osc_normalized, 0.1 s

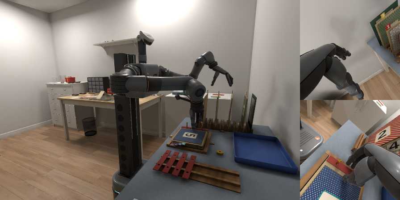R 494 -241 47, 0 -16 -99, -2 99 -16, 27, tips 17 25 124, 25 69 125, 6 69 125, -13 40 66. L 598 154 233, 0 0 -100, -100 0 0, 96, tips 17 13 122, 29 -106 123, 6 -107 125, -18 -107 121. Base. Camera 655 -1051 348, -46 87 -19, 89 46 -3

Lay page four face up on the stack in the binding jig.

[-0.001, 0.001, 0.050, 0.014, 0.000, -0.028, 0.43, 0.000, 0.000, 0.000, 0.000, 0.000, 0.000, 0.000, 0.000, 0.000, 0.000, 0.000, 0.000, 0.000, 0.000, 0.000, 0.000, 0.000, 0.000, -1.00, 0.000, 0.000, 0.000, 0.000, 0.000, 0.000, 0.000, 0.000, 0.000, 0.000, 0.000, 0.000, 0.000, 0.000, 0.000]
